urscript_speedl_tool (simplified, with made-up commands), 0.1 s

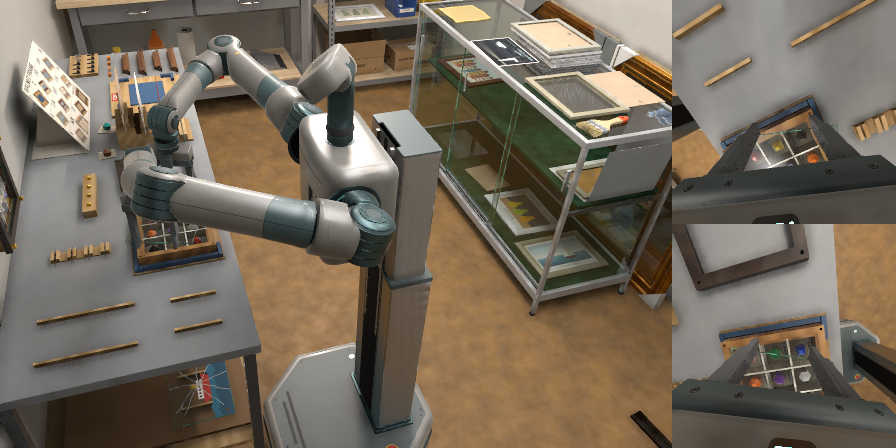R -464 1098 1494, -2 100 3, 100 2 -2, 90. L -469 1099 1267, 1 100 -4, -100 1 2, 90. Base. Camera 1190, 1 63 78, 100 -2 0

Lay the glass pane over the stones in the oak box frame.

right: speedl(in_tool([0.005, 0.006, -0.001, 0.00, 0.00, 0.00]), a=5)
right: rq_move(75)
left: speedl(in_tool([-0.008, -0.005, 0.001, 0.00, 0.00, 0.00]), a=5)
left: rq_move(76)
set_base([0.000, 0.000, 0.00])
